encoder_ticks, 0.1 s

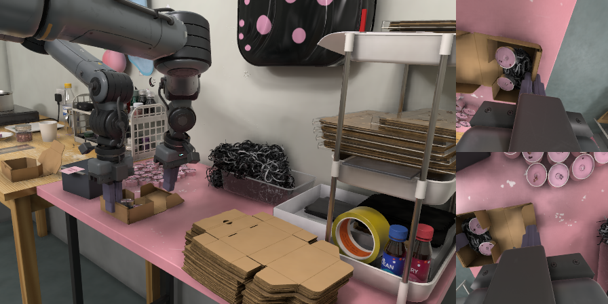R joints 81 7 -106 60 -59 9 56, 566 4 39, 0 24 -97, 100 -1 0, 0. L joints 85 9 -114 96 -66 -8 86, 395 13 28, 0 0 -100, -100 1 0, 7. Torso joints 464. Base. Camera -92 -762 415, 74 62 -27, 65 -76 3
2966,2126,837,2729,1380,2145,2682,0,3014,2146,749,3143,1298,1962,3032,7,464,0,0,2048

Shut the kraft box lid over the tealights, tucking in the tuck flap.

2959,2126,835,2728,1384,2143,2680,0,3009,2143,745,3138,1303,1958,3031,4,464,0,0,2048
